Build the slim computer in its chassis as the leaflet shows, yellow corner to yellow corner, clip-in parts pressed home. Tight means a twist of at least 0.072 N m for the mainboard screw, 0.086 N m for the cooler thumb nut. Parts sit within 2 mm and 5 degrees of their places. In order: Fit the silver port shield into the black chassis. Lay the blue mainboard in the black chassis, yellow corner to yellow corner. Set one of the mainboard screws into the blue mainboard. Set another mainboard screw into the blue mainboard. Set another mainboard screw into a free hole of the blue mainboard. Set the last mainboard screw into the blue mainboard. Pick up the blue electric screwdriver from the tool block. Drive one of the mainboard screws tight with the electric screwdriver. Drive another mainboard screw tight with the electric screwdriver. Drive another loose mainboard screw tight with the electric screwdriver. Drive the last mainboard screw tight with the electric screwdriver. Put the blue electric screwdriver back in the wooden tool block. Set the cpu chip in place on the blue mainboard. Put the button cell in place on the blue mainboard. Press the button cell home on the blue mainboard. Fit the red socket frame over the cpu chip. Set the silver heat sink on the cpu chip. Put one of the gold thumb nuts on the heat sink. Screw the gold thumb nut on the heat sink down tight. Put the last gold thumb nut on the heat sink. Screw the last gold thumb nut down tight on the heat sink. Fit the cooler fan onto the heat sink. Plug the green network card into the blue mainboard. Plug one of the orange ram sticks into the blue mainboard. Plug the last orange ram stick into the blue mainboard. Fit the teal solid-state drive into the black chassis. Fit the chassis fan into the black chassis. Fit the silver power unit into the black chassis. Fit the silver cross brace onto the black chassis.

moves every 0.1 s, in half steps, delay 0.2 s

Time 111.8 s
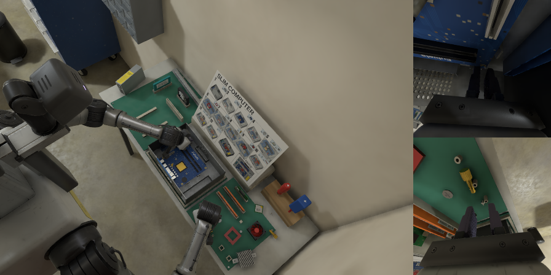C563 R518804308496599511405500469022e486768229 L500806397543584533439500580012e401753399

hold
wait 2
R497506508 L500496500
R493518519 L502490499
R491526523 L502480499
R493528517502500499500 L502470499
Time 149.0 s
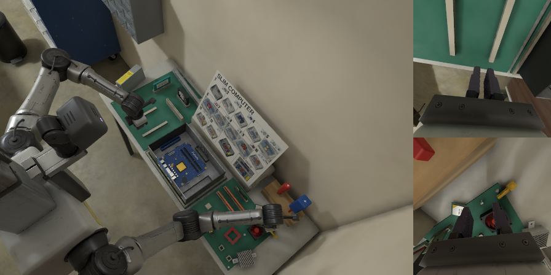C563 R585803303514599505520502402040e501780296 L441794407500600500562500421012e367727435

R499500498500500500500
hold
hold
hold
hold
R500500500500500500497
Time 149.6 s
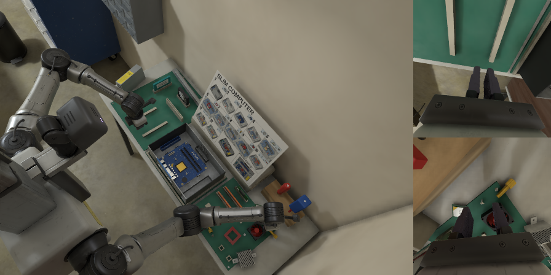C563 R585804303512599502513500401040e501778299 L441794407500600500562500421012e367727435

hold
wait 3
R500500500500500500497
hold
R500500500500500500497
hold
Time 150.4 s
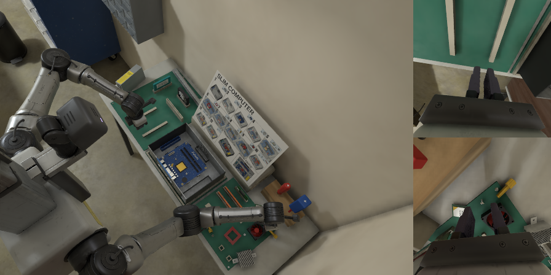C563 R585804303512599502513500401034e501778299 L441794407500600500562500421012e367727435

R500500500500500500497
hold
R500498500500500500497
hold
R500500500500500500497
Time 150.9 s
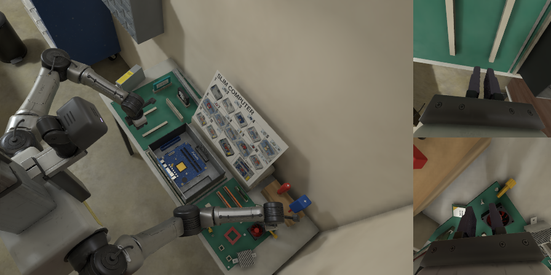C563 R585804303512599502513500401028e501778299 L441794407500600500562500421012e367727435

hold
R500500500500500500497
hold
R500500500500500500497
hold
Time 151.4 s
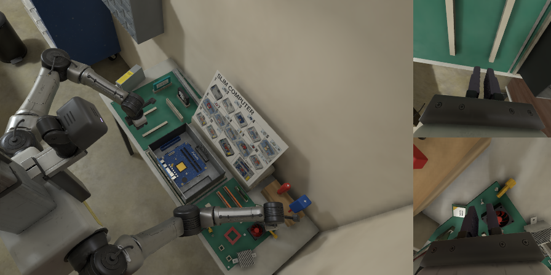C563 R585803303512599502513500401019e501778299 L441794407500600500562500421012e367727435

R500500500500500500497
R507506502
R518518503e511488501
R522526504e513484502
R515528502e507490502
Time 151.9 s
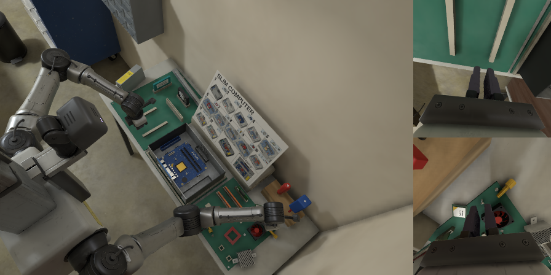C563 R586804304512599502513500401013e501778299 L441794407500600500562500421012e367727435

R508524501e503498500
R502522499e500502500
R502516499e498500501
R500512500e497498505
Re498498507
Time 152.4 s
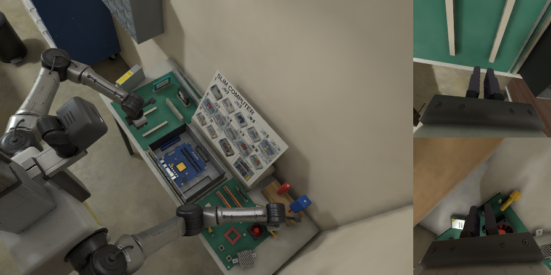C563 R589810304512599502513500401013e503776299 L441794407500600500562500421012e367727435

R498502501
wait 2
R500500500500500500497
R500500500500500500497
hold
R500500500500500500497
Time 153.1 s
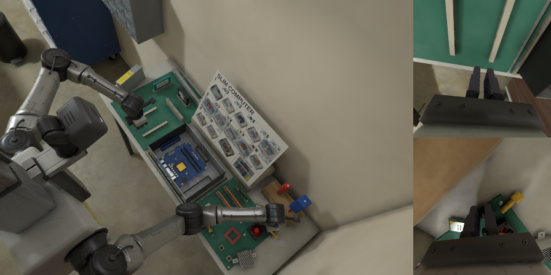C563 R589812304512599502513500401013e503775300 L441794407500600500562500421012e367727435

R500500500500500500497
hold
hold
hold
R500480500e503486513
R500464500500500503500e507472523
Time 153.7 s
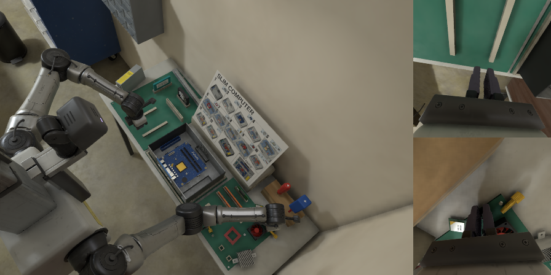C563 R589812304512599502513500401008e503775300 L441794407500600500562500421012e367727435

R500468500499500508500e513468521
R499490498498500513500e516476510
R497508497498500515500e517478501
R496518498498500515500e516482497
R497518500e510488499
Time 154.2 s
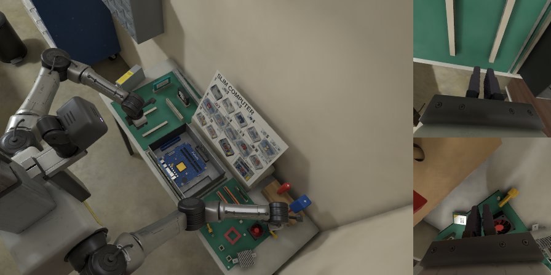C563 R589807304508600501513500401008e505770303 L441794408500600500562500421012e367727435

R500518500e503494503
R500514500e500494506
R500510500e500494506
hold
hold
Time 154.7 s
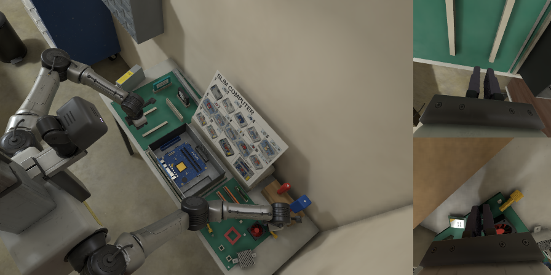C563 R589811304500600500514500401008e507767304 L441794407500600500562500421012e367727435

hold
R498500501500500500508
hold
R500500500
hold
R502498499
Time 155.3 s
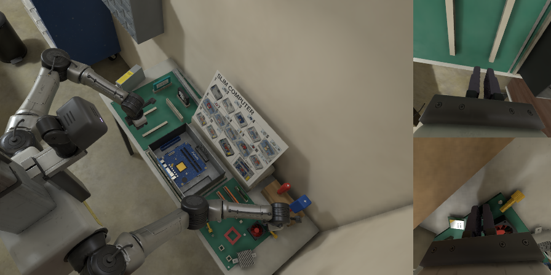C563 R589812304500600500514500401008e507766304 L441794407500600500562500421012e367727435

R502480499
R506462500500500500524e506480513
R517458504e517470507
R525468505e524470495
R518482500
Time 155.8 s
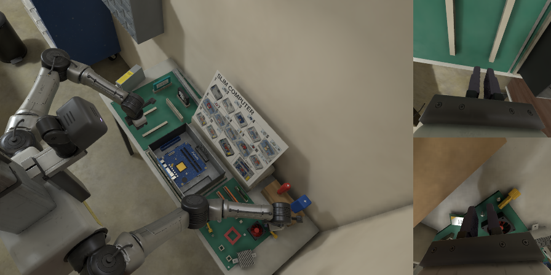C563 R589808304500600500513500401025e507765305 L441794407500600500562500421012e367727435

R507494499
hold
hold
hold
R500500500
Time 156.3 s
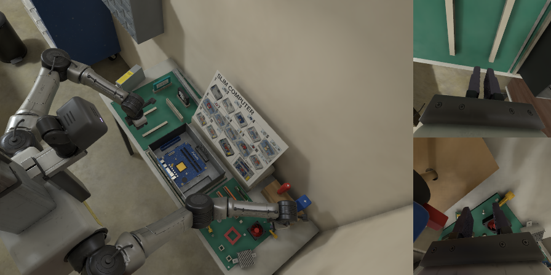C563 R593803304500600500514500401040e511761304 L441794407500600500562500421012e367727435

hold
hold
hold
R500500500500500500496
hold
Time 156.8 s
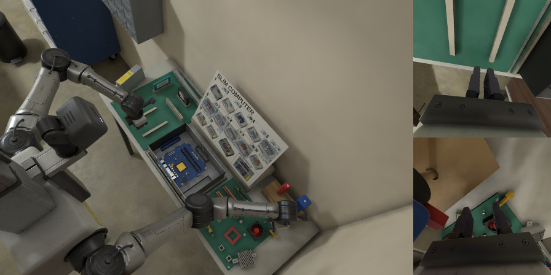C563 R592804304500600500514500401040e511761305 L441794407500600500562500421012e367727435

hold
R500500500500500500496
hold
R500500500500500500496
hold
R500500500500500500496
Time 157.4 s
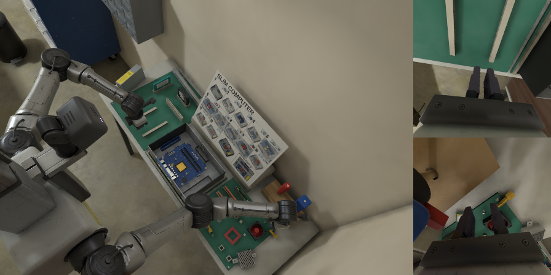C563 R592804304500600500514500401033e511761305 L441794407500600500562500421012e367727435

hold
R500500500500500500496
hold
R500500500500500500496
hold
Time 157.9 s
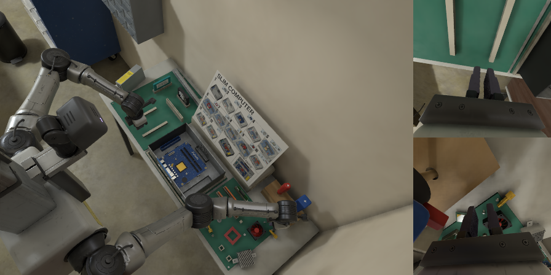C563 R592804304500600500514500401021e511761305 L441794407500600500562500421012e367727435

R500500500500500500496
R500502500
R496514501500498500500
R493528501500496500500
R490534501500496500500
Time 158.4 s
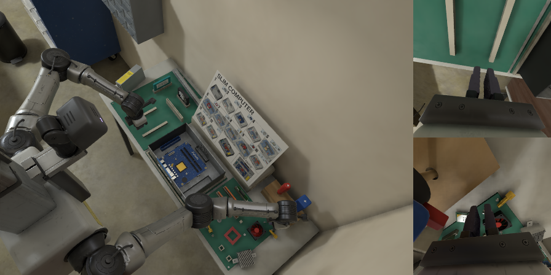C563 R592804304500600500514500401013e511761305 L441794407500600500562500421012e367727435

R494530500
R498522501
R503516500
R500512500
R500508500
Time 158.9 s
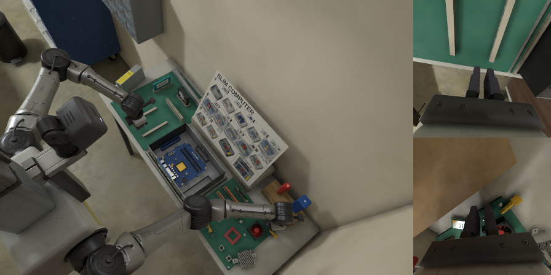C563 R591810304500600500516500401013e509764304 L441794407500600500562500421012e367727435

hold
hold
R500500500
hold
R500500500500500500495
R500500500
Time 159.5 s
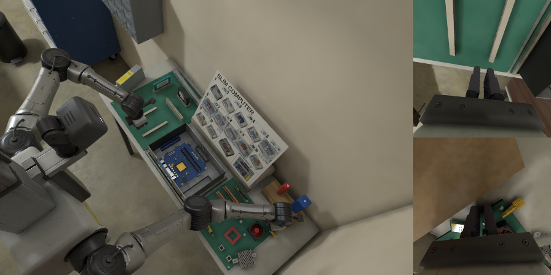C563 R591812304500600500516500401013e509764303 L441794407500600500562500421012e367727435

hold
R500500500500500500497
R500500500500500500497
hold
hold
R500500500500500500497
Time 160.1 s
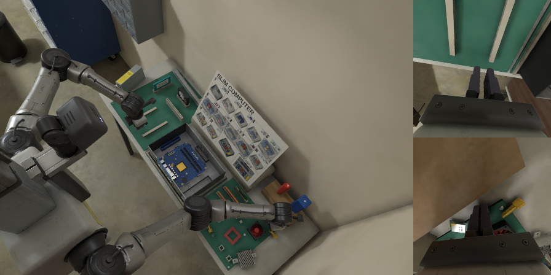C563 R591812304500600500516500401001e509764303 L441794407500600500562500421012e367727435

hold
hold
R500486500
R500470500
R500462500
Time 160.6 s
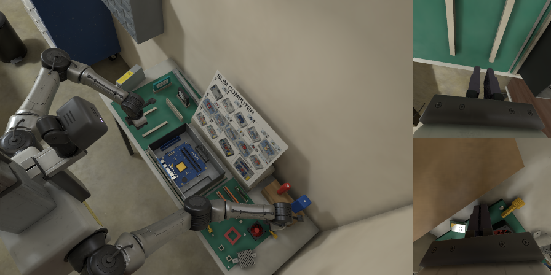C563 R591812304500600500516500401002e509764303 L441794407500600500562500421012e367727435

R500466500
R500480500
R500492500
hold
hold
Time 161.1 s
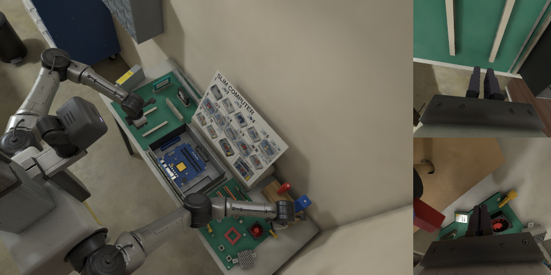C563 R591805304500600500516500401002e509762305 L441794407500600500562500421012e367727435

R500500497
R501500492 B500500503
R501500483500502500500 B500500506
R502502475500504500500 B500500510
R501502465500506500500 B500500512
R501500459500506500500 B500500515
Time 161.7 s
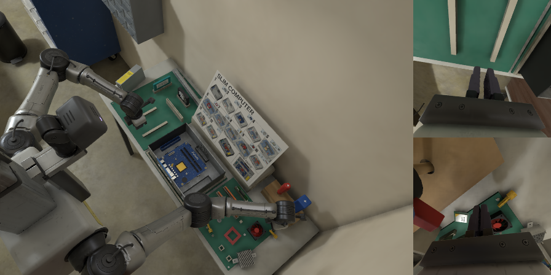C563 R591805304500600500516500401002e509762306 L440794408500600500562500422012e366727435

R503498452500506500500 B500500517
R502500448500508500500 B500500520
R501500441500510500500 B500500521
R502502438500510500500 B500500523
R503500436500508500500 B500500523
